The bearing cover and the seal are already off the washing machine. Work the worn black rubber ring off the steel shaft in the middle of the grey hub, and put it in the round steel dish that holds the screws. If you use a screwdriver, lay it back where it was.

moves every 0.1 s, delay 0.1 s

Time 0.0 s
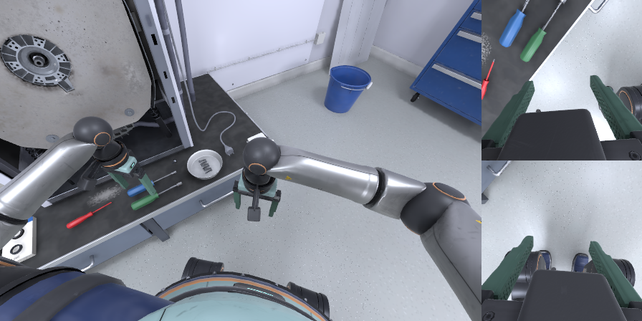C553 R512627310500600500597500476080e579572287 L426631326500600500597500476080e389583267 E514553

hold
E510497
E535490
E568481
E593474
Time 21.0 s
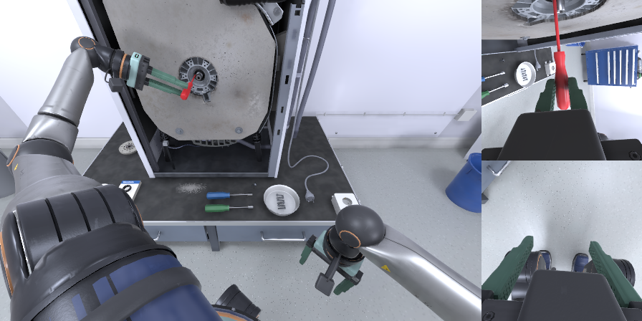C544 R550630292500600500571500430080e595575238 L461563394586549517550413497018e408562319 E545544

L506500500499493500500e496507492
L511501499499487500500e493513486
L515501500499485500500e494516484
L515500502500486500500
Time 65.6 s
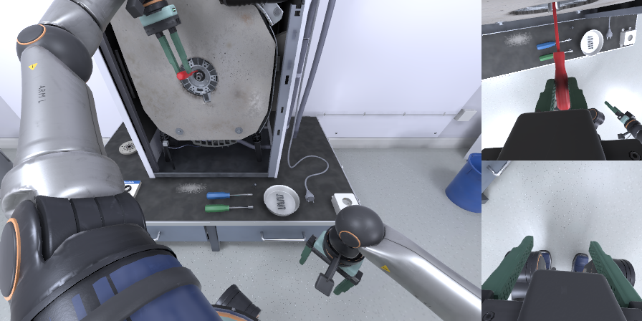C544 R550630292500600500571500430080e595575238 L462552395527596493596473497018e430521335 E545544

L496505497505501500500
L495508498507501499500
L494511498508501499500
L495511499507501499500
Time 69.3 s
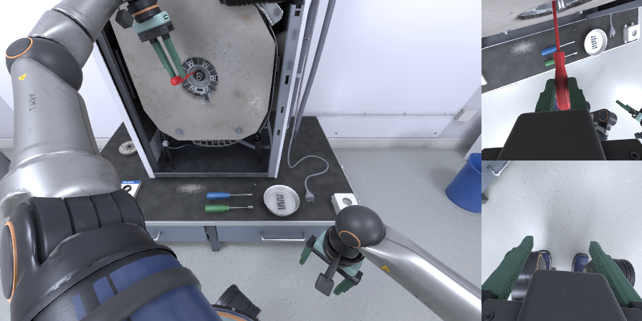C544 R550630292500600500571500430080e596575238 L457555395528596497595472486018e425525333 E545544

hold
L500501498
hold
hold
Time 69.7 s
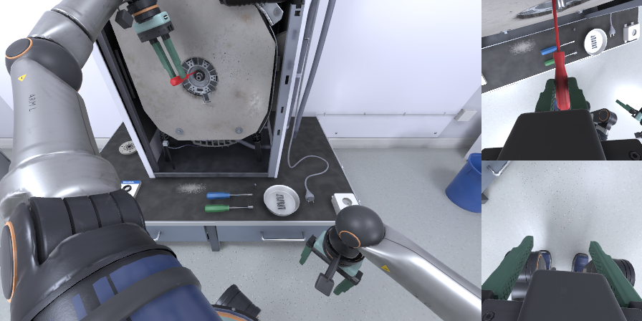C544 R550630292500600500571500430080e596575238 L457555395528596496595472486018e425525333 E545544

hold
L501501499
L501501498
hold
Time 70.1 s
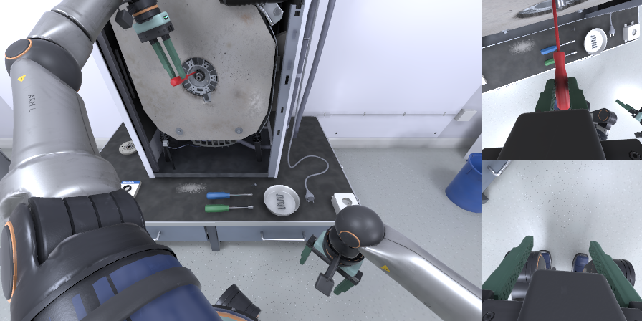C544 R550630292500600500571500430080e595575238 L457555394528596496595472486018e425525333 E545544

hold
hold
hold
L500501499
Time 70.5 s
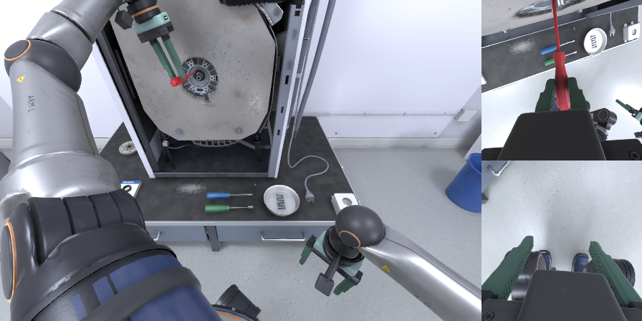C544 R550630292500600500571500430080e595575238 L457555394528596496595472486018e425526333 E545544

hold
hold
hold
L502500499500499501500
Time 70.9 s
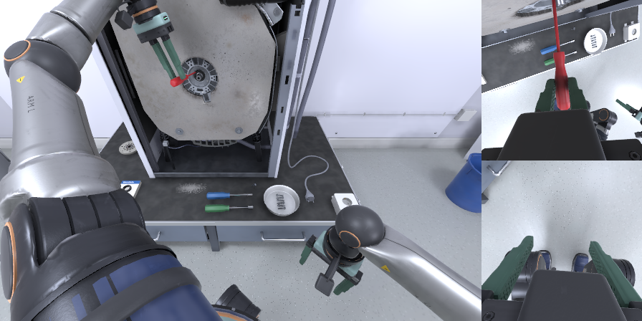C544 R550630292500600500571500430080e595575238 L457555394528596496595472486018e424526333 E545544

L503500498501496501500
L503503498503495500500
L503505499505495500500
L503504499504496500500
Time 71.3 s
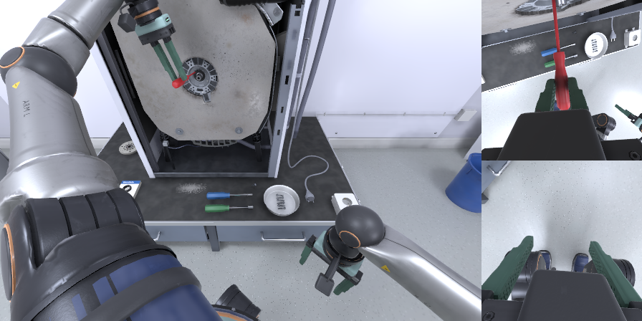C544 R550630292500600500571500430080e595575238 L458556393527596501596473490018e422528332 E545544

hold
L500500500
hold
hold
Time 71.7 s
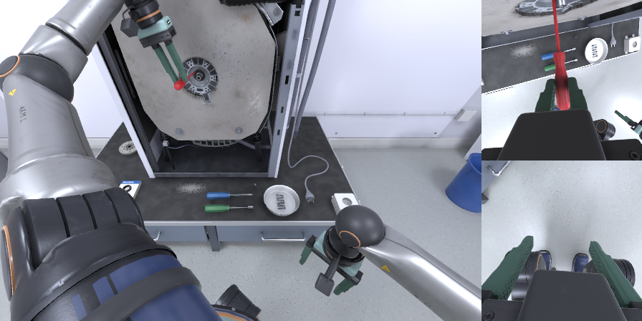C544 R550630292500600500571500430080e595575238 L459557393527596504596474492018e420530331 E545544

L500501500
L501502501
L501502502500499500500
L501501502
L500500502
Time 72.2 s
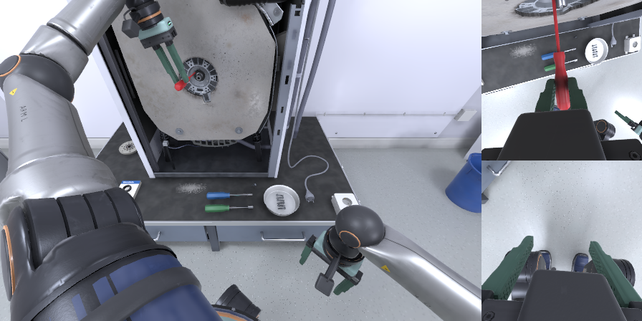C544 R550630292500600500571500430080e595575238 L459557394527596504596474492018e420530331 E545544

L499499503
L497497503497503500500
L495495503495506500500
L496496502496505500500
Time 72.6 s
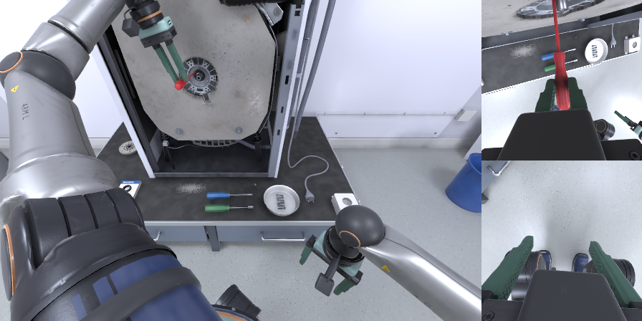C544 R550630292500600500571500430080e596575238 L459557395527596502596473491018e422528332 E545544

hold
hold
hold
L498499500498502500500
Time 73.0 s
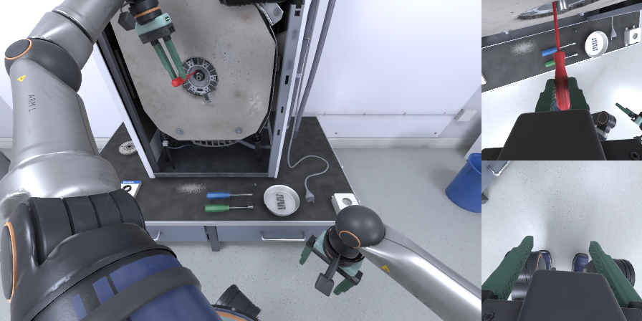C544 R550630292500600500571500430080e595575238 L457556395527596498596473488018e425525333 E545544

L497498501496504500500
L497498500496504500500
L498499500497503501500
L499500499
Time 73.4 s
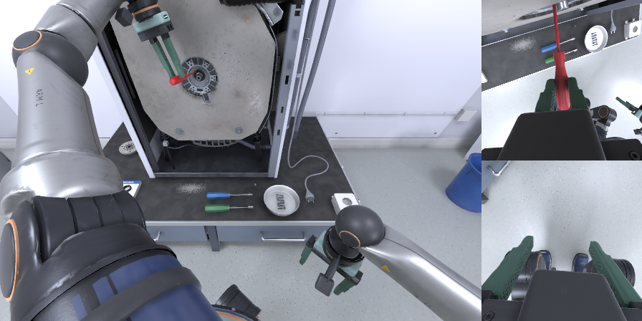C544 R550630292500600500571500430080e595575238 L456555396527596493595472485018e428523334 E545544

L500501498
L500501498499501500500
L500501498
L501501498
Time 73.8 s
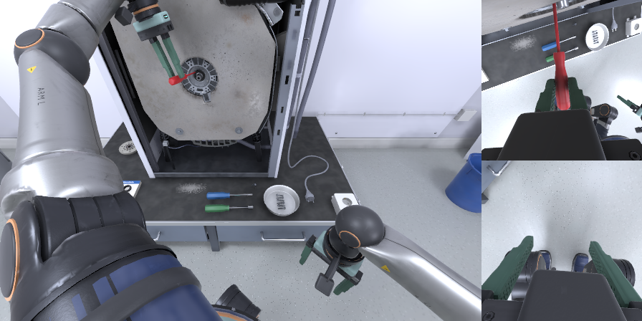C544 R550630292500600500571500430080e595575238 L456555395526596492595473485018e429523335 E545544

L501501498
L501501498
hold
L500501497
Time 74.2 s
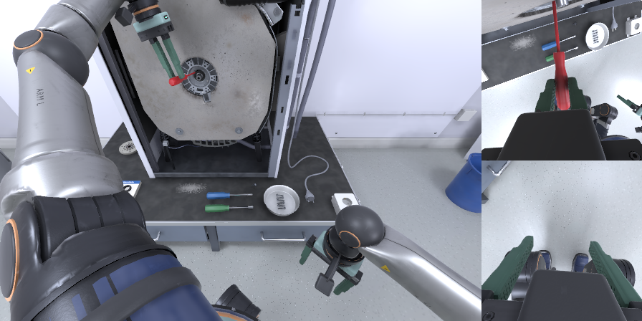C544 R550630292500600500571500430080e596575238 L456555395526596492595473485018e428523334 E545544

hold
L501501498
hold
L501501498
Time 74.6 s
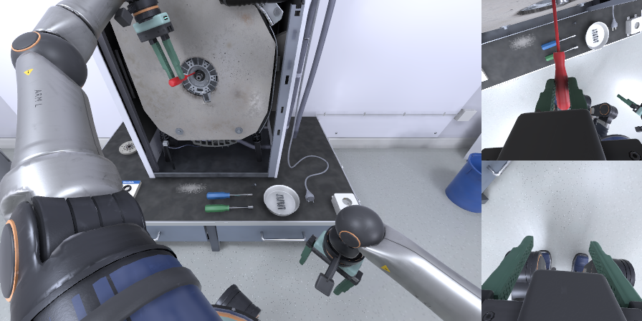C544 R550630292500600500571500430080e596575238 L456555394526596491595473485018e428523334 E545544

hold
hold
hold
hold
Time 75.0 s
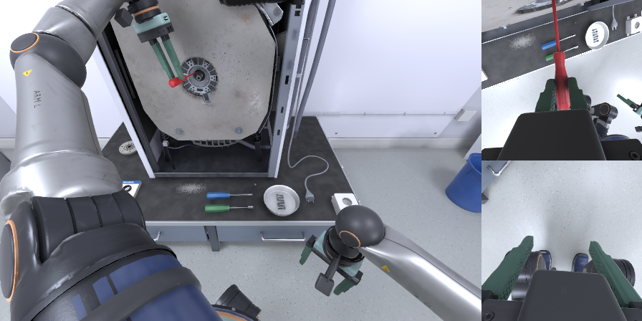C544 R550630292500600500571500430080e596575238 L456555394526596491595473485018e427524334 E545544

hold
L500501499
hold
L501501498
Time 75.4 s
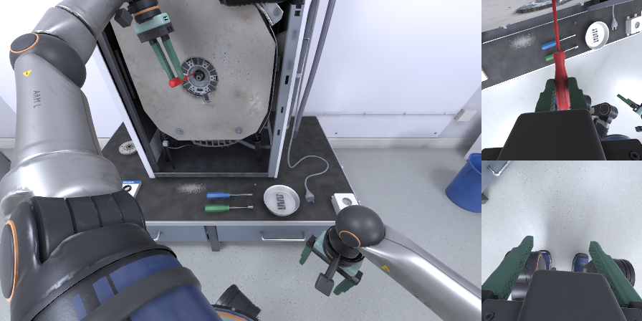C544 R550630292500600500571500430080e596575238 L456555394526596491595473484018e427524334 E545544

L501502498
L501502498
L501502498
L501501498
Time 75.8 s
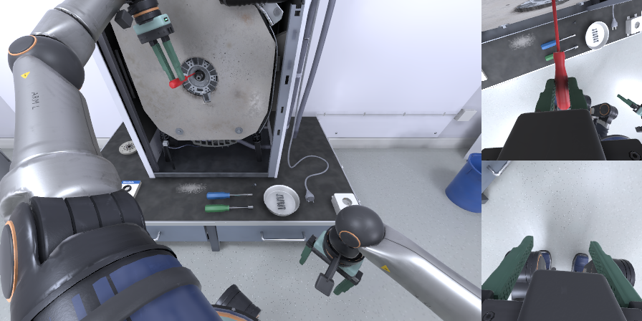C544 R550630292500600500571500430080e596575238 L457556393526596492595473485018e426524334 E545544

L501501499
L501501499
L501501498
hold
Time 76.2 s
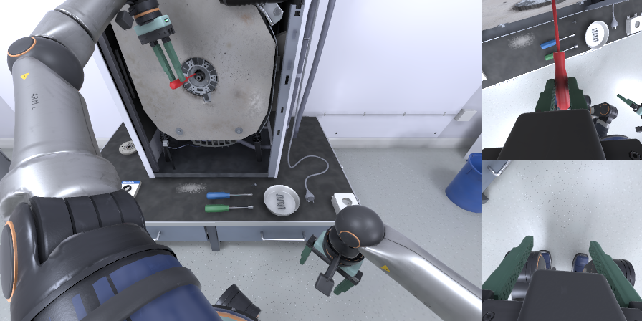C544 R550630292500600500571500430080e596575238 L457556393526596492595473485018e426525333 E545544

L500502498
hold
L500501499
hold
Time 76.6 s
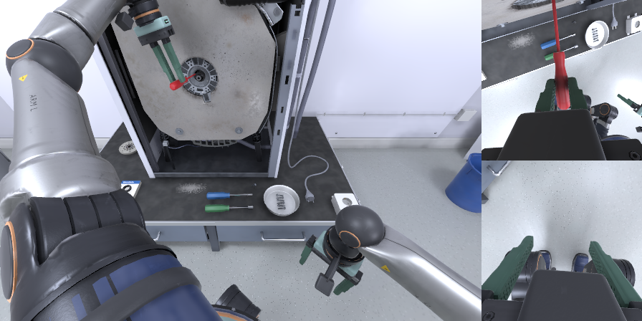C544 R550630292500600500571500430080e596575238 L457557392526596492595473484018e425525333 E545544

hold
hold
hold
L502499499498499500500
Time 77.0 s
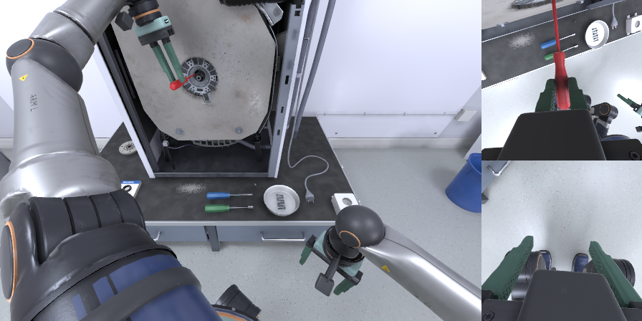C544 R550630292500600500571500430080e596575238 L457557392526596491595473485018e425525333 E545544

L504498498497498501500
L503499498
L501500498
L500499498
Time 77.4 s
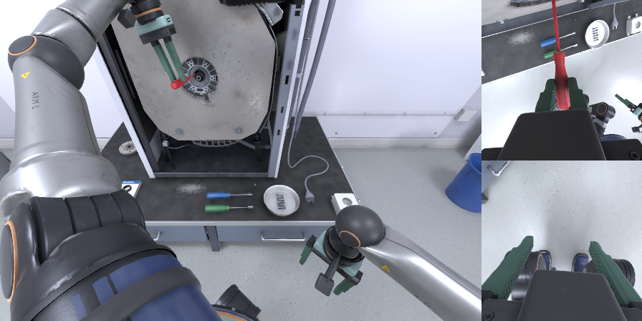C544 R550630292500600500571500430080e595575238 L458556392525596490596474488018e426524334 E545544

L499498498500500499500
L499498497501499499500
L499499495501498500500
L501500491502498500500
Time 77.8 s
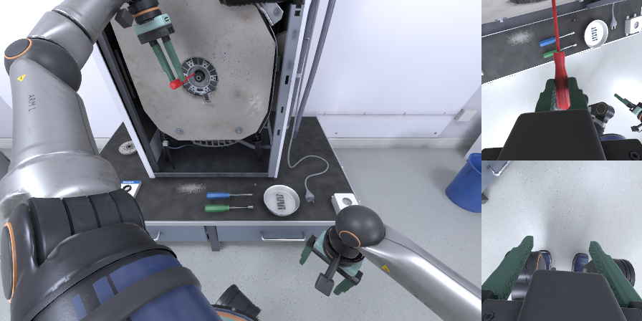C544 R550630292500600500571500430080e596575238 L457555391526596491595473488018e425525333 E545544

L501501488502498500500
L500501492501498500500
hold
hold
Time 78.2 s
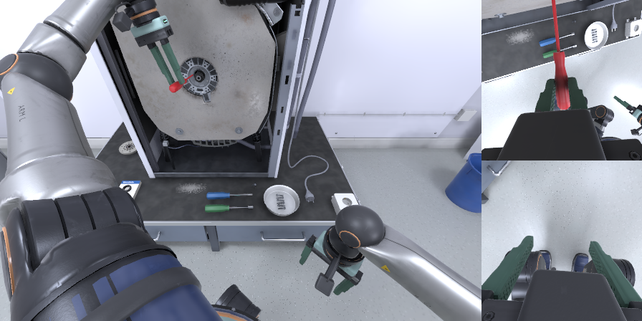C544 R550630292500600500571500430080e595575238 L458556387526596494596473490018e420529331 E545544

hold
hold
Le499495498
Le498492496
Le498491496
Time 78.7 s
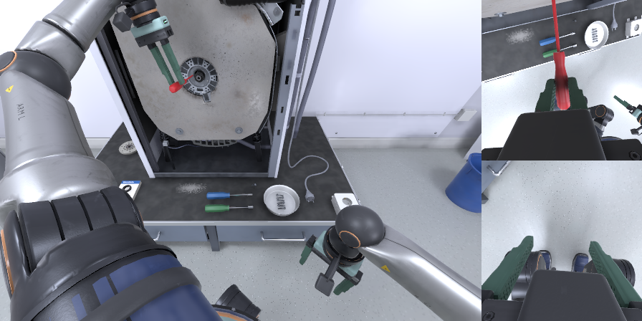C544 R550630292500600500571500430080e595575238 L458556387526596494596473490018e420529330 E545544

L500499500e498490495
Le498489494
Le499488495
Le500487495
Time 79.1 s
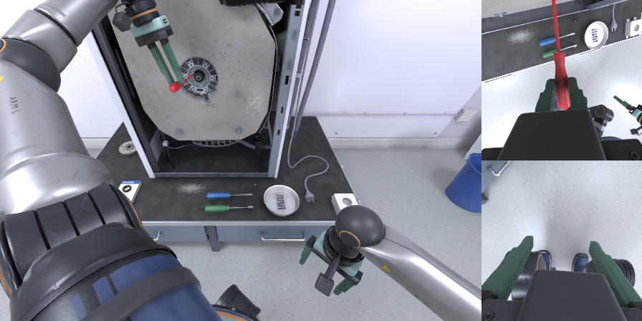C544 R550630292500600500571500430080e595575238 L458556387526596494596473490018e419524329 E545544

Le500486494
L500500500501500500500e500484493
Le501484493
L500499500e504482493
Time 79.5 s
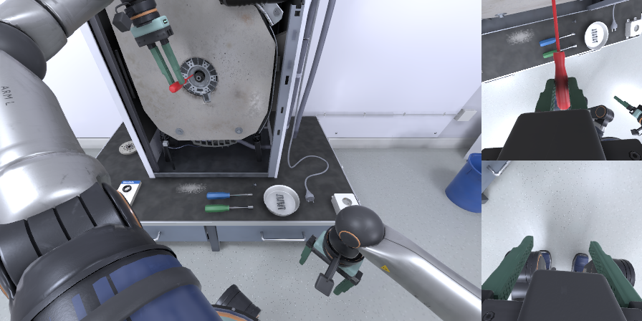C544 R550630292500600500571500430080e595575238 L458556387526596494596473490018e419518326 E545544

Le506480493
Le507480494
Le508480494
Le510480494
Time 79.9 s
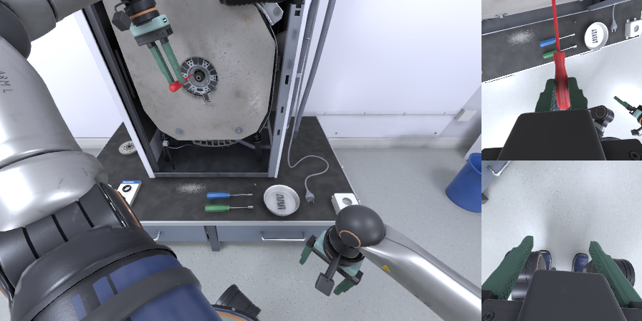C544 R550630292500600500571500430080e596575238 L458555387526596494596473490018e421510323 E545544

L500500500e512481495
L500500499e512483495
L499502491501501500500e497491490
L497506481502503501500e480502485
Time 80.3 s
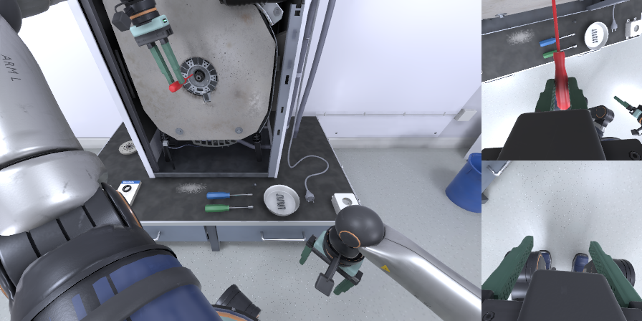C544 R550630292500600500571500430080e595575238 L458556386526596494596473490018e426502321 E545544

L491519477503508502500e470512483
L487534479504512503500e471515485
L483545486505514504500e476515488
L481550492506516504500e482515491
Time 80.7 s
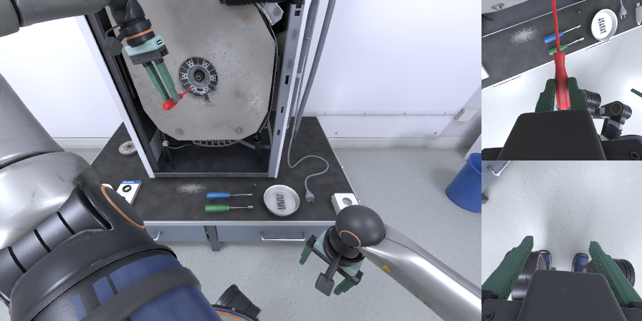C544 R550630292500600500571500430080e596575238 L454566377523597496594477475018e416505313 E545544

L480552497506517504500e487515496
L479552500507516505500e490514498
L479552502507516505500e493513501
L479552503507516504500e495513503
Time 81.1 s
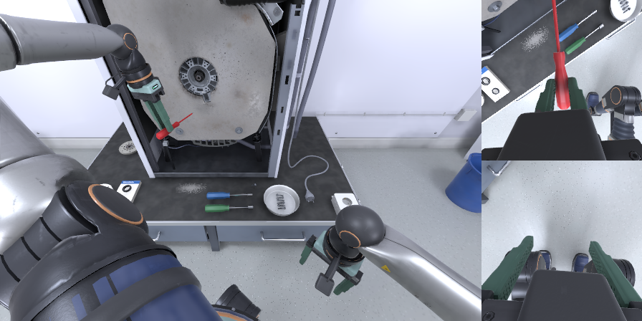C544 R550630292500600500571500430080e596575238 L445589376516599501586486451018e409512311 E545544

L480552503507516504500e496513505
L480552503507516505500
L480552504507516505500
L479552504507516504500
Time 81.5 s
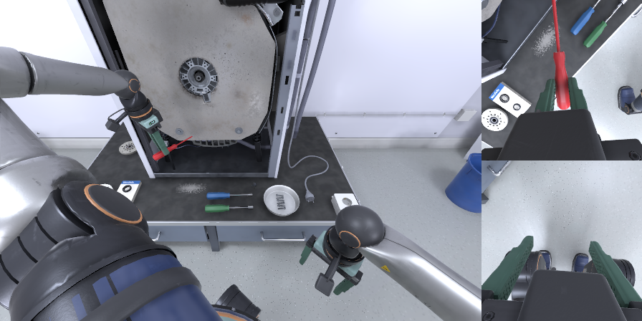C544 R550630292500600500571500430080e595575238 L435615377511599508569498428018e407520314 E545544

L479551504507516504500
L480552504507516505500
L481552504507515505500
L482553503507516505500
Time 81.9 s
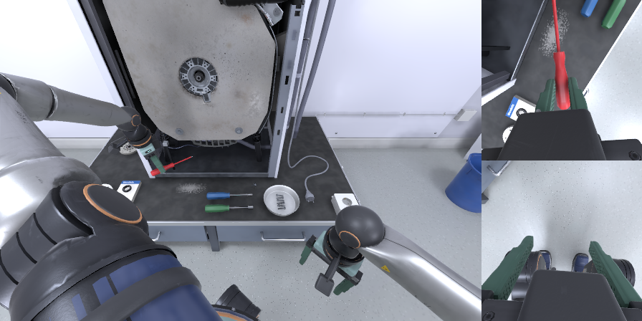C544 R550630292500600500571500430080e595575238 L428635378508599514552508415018e407527318 E545544

L483552503507516504500
L485553503507516504500
L487553503507516504500
L489553502506515505500
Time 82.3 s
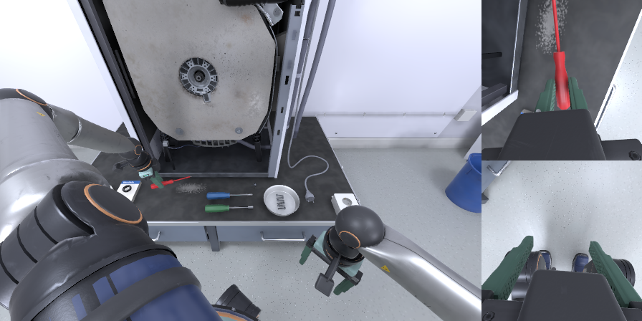C544 R550630292500600500571500430080e595575238 L421658379508597522530518406018e409540323 E545544

L492546502505512504500
L496538502504508502500
L498528501502504501500
L499519500501502501515
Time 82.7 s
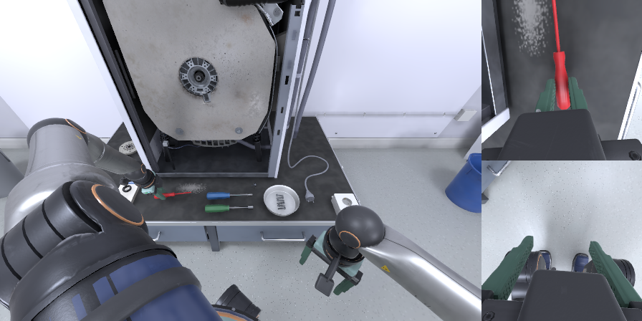C544 R550630292500600500571500430080e596575238 L418677380507596527514525404018e415556327 E545544

L499509500
L500504500
hold
hold
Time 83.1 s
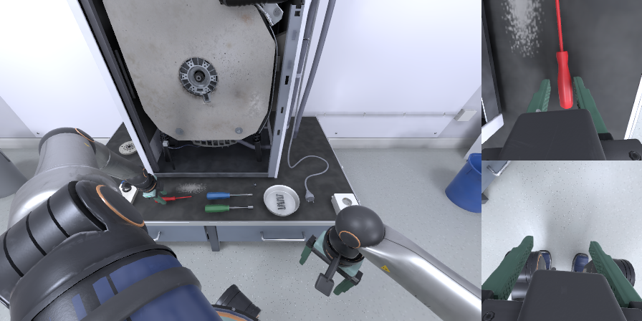C544 R550630292500600500571500430080e595575238 L418681380507596527513526404033e416561327 E545544

hold
L501488500500500500507
L501478501501500500500
L501477502503500501500
L502483501503500501500
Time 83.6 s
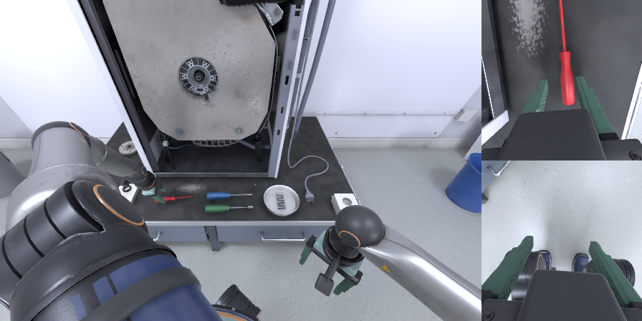C544 R550630292500600500571500430080e595575238 L418676380507596528513527405040e415557327 E545544

L503484501504500500500
L503485501504500500500
L504485501504500500500
L504485501504500501500
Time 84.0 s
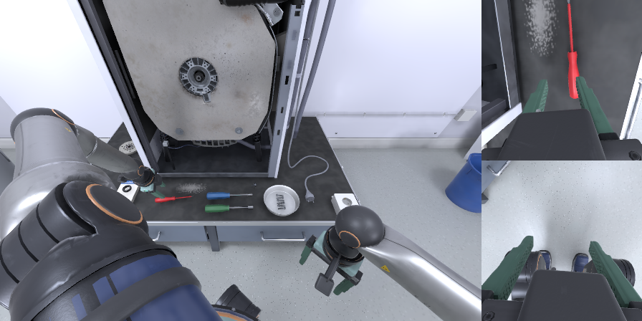C544 R550630292500600500571500430080e595575238 L419669381506594533512532406040e412550326 E545544

L504485501505499501500
L505485502505499501500
L506486502505500501500
L506486502505500501500
